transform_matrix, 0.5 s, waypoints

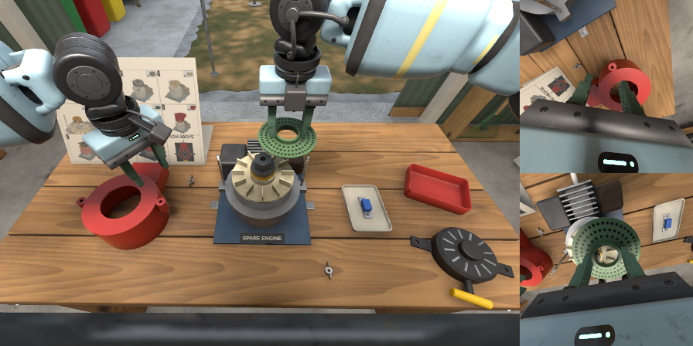R 524 -55 243, -1 0 -100, -1 -100 0, 51. L 463 221 188, 0 0 -100, -78 62 0, 48. Base. Head 0 52. Camera 181 0 542, 62 0 -79, 0 -100 0
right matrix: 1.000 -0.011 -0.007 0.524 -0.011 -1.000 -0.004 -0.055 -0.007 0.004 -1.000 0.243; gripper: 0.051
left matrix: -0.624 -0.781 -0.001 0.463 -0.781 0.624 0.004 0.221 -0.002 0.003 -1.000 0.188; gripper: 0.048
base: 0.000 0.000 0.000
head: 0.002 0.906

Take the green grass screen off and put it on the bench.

right matrix: 1.000 -0.012 -0.006 0.596 -0.012 -1.000 -0.008 -0.170 -0.006 0.008 -1.000 0.226; gripper: 0.036
left matrix: -0.995 -0.104 -0.002 0.478 -0.104 0.995 -0.001 0.098 0.002 -0.001 -1.000 0.235
